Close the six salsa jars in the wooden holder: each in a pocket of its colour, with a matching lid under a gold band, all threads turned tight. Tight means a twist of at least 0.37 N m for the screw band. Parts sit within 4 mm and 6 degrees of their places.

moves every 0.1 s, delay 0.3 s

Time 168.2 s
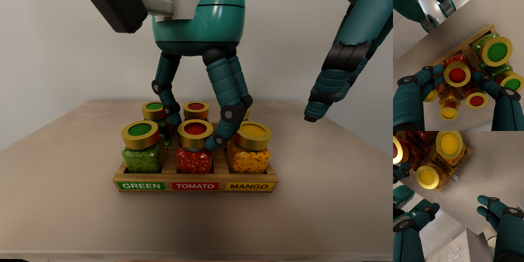C535 R540514291500600499572500569071t500455645i512543647m488543647e611446269 L499524290500600500420500560053t500536645i512465646m488466646e428444288 E500535

L501500499
Lt500496500
L500500500500502500500t500496500i500505500m500505500
L500500500500508500500t500496500m500505500
L500501500500517500500t500501500i500500501m500500501
L500501501500533500500t500489498i500509498m500509498
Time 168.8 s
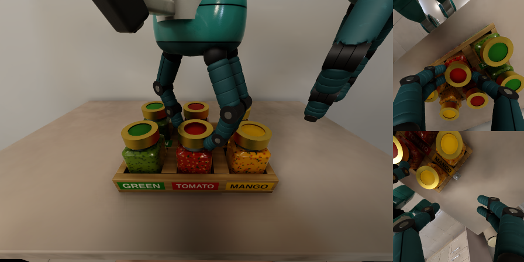C535 R540514291500600500572500569071t500455645i512543647m488543647e611446269 L499524290500600500420500560046t500532645i512469646m488470646e429444288 E500535

L500501501500547500500t500476492i500519494m500519494
L500501500500552500500t500467487i500527491m500526491
L501500500500554500500
L501500500500554500500t500467486i500527491m500527491e500502501
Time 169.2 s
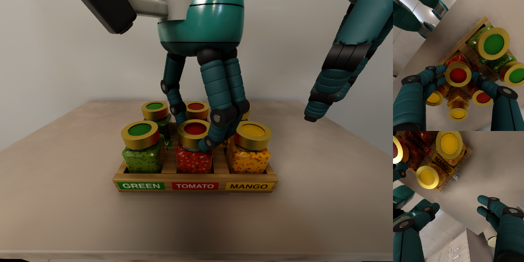C535 R540514291500600500572500569071t500455645i512543647m488543647e611446269 L499524290500600500440500580043t500531645i512471647m488471647e428446288 E500535

L501500500500554500500
L500500500500554500500
L500500500500554500500
L500500500500554499500
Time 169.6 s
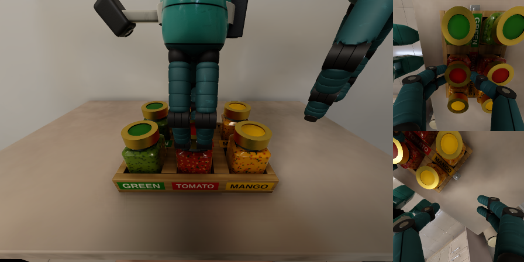C535 R540514291500600499572500569071t500455645i512543647m488543647e611446269 L500524290500600500516500599039t500529645i512472646m488473646e428448289 E500535

L500500500500553499500
L500500500500553500500e500501500
L501500500500554500500
L501500500500554500500
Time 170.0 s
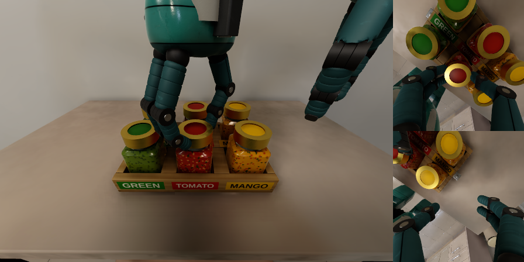C535 R540514291500600500572500569071t500455645i512543647m488543647e611446269 L500524290500600500582500557039t500529645i512472646m488473646e427450289 E500535

L500500500500554500500
L500500500500554499500
L500500500500554499500
L500500500500554500500e500501500
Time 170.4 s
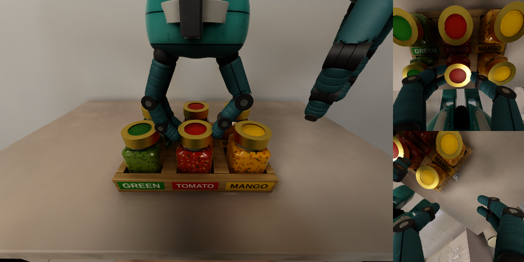C535 R540514291500600500572500569071t500455645i512543647m488543647e611446269 L500525290500600500598500480039t500528645i512472646m488472646e427452289 E500535

L500500500500554500500
L500500500500554500500
L500500500500554500500
L500500500500554500500
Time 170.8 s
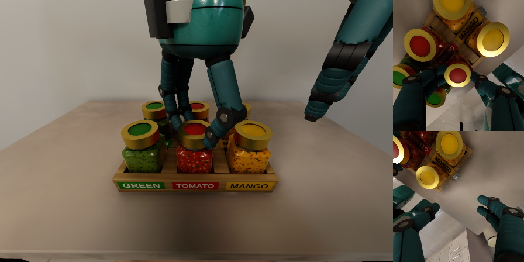C535 R540514291500600500572500569071t500455645i512543647m488543647e611446269 L500525290500600500553500415039t500529645i512472646m488473646e427454290 E500535

L500500500499551500500
L500500500499536500500
L501500500500520500500e500497500
L501500500500512500500
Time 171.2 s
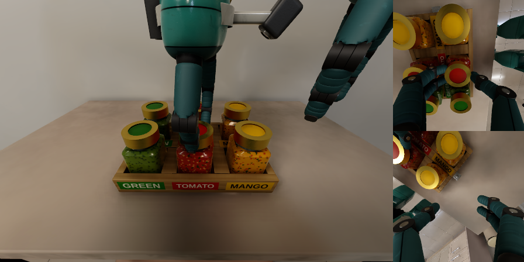C535 R540514291500600499572500569071t500455645i512543647m488543647e611446269 L499525290500600500475501403039t500529645i512472646m488473646e426455290 E500535

L501499500500510500500
L501499500500510500500
L501499500500511500500
L501499500500511500500
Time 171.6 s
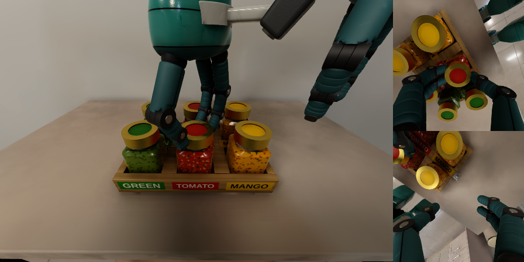C535 R540514291500600499572500569071t500455645i512543647m488543647e611446269 L499525290500600500441500420039t500529645i512472646m488473646e426455290 E500535

L501499500500510500500
L501499500500508500500
L501499500500506500500
L501499500500505500500
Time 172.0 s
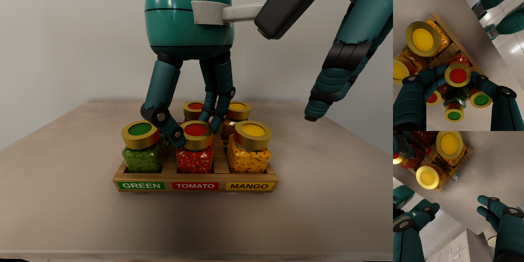C535 R540514291500600500572500569071t500455645i512543647m488543647e611446269 L499525290500600500429500429039t500529645i512472646m488473646e426456290 E500535

L501499500500505500500
L500500500500500500500
hold
hold
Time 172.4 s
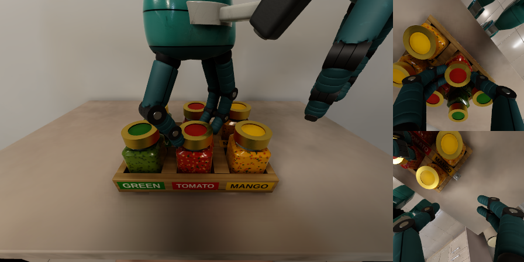C535 R540514291500600500572500569071t500455645i512543647m488543647e611446269 L499525290500600500424500435039t500529645i512472646m488473646e426456290 E500535

hold
hold
L500500500500500500500t500469487i500526491m500525491
L500500500500492500500t500484496i500513497m500513497
L500500500500485500500t500501500i500500501m500500501
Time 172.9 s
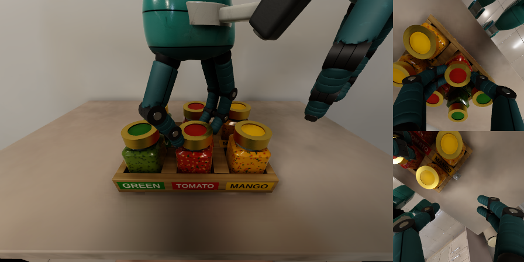C535 R540514291500600500572500569071t500455645i512543647m488543647e611446269 L499525290500600501425500434039t500529645i512472646m488473646e426456290 E500535

L500500500500488500500t500502500i500498500m500499500
L500500500t500502500i500497500m500498500
L500499500t500502500i500496500m500496500
L500496500t500508500i500491500m500490500
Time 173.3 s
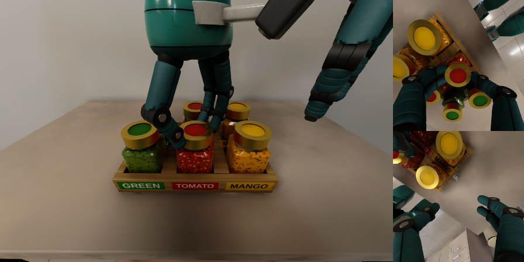C535 R540514291500600500572500569071t500455645i512543647m488543647e611446269 L499525290500600501435501424042t500531645i512471647m488472647e426456290 E500535

L500491500t500517500i500486500m500485500
L499484500500499500500t500512501
L490476503500496500500
L479470506500492500500t500501500
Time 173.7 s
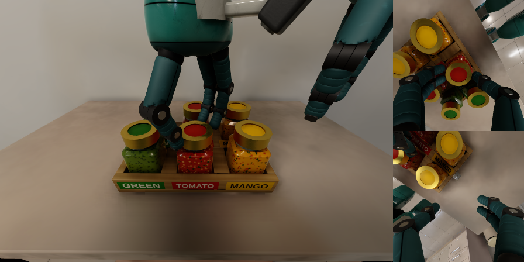C535 R540514291500600499572500569071t500455645i512543647m488543647e611446269 L499524290500600501437501423055t500537645i512465647m488465647e426455290 E500535

L469465509499488500500
L464465510499486500500
L467475509500488500500
L474485507500491501500
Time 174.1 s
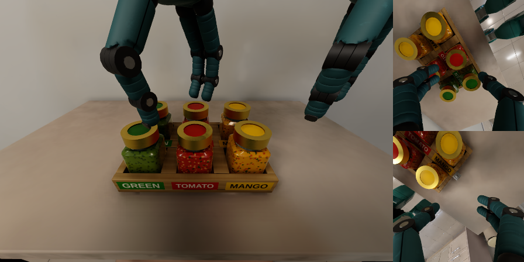C535 R540514291500600500572500569071t500455645i512543647m488543647e611446269 L493512292500600501444501417074t500546646i512456647m488456647e421450288 E500535

L486493504500495501500e489493493
hold
hold
hold
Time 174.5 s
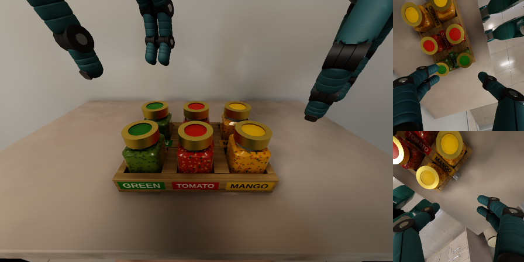C535 R540514291500600499572500569071t500455645i512543647m488543647e611446269 L480503295500600500458500409074t500546645i512455647m488455647e408444282 E500535

hold
hold
hold
hold
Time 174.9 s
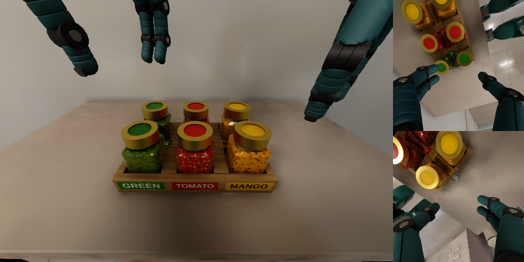C535 R540514291500600499572500569071t500455645i512543647m488543647e611446269 L480503295500600500458500409074t500546645i512455647m488455647e407443281 E500535

hold
hold
hold
hold
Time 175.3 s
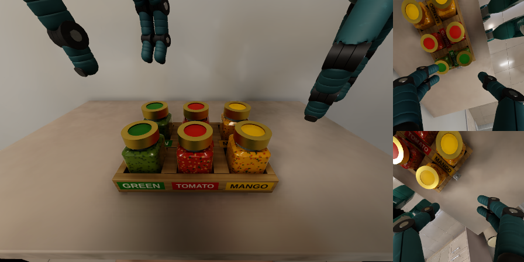C535 R540514291500600499572500569071t500455645i512543647m488543647e611446269 L480503295500600500458500409074t500546645i512455647m488455647e407443281 E500535

hold
hold
hold
hold
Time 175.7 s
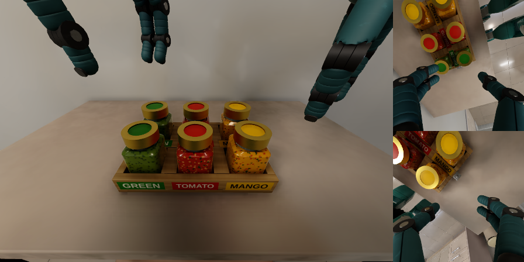C535 R540514291500600499572500569071t500455645i512543647m488543647e611446269 L480503295500600500458500409074t500546645i512455647m488455647e407443281 E500535

done
